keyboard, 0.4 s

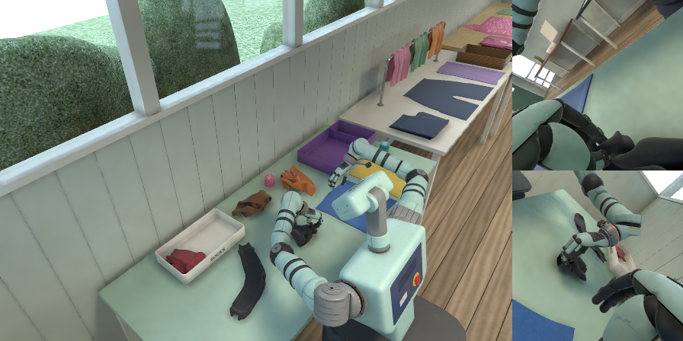R 331 1130 1391, -15 98 -9, -84 -18 -51, 52, tips 12 7 104, 18 72 105, 3 72 105. L 204 1223 1220, 7 99 14, -100 7 -2, 0, tips 12 -36 102, 17 -48 104, 3 -47 104. Base. Camera 1267, -3 59 80, 100 5 0

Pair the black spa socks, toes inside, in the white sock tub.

L> a8 r44 w1 k1 q5 l4
